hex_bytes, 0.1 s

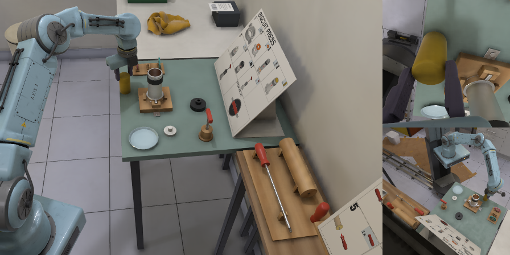R -166 810 999, 0 100 0, 80 0 61, 41. Base. Camera 1690, 6 74 67, 100 -8 0

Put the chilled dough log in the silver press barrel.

8028027E38008008007A3800800800
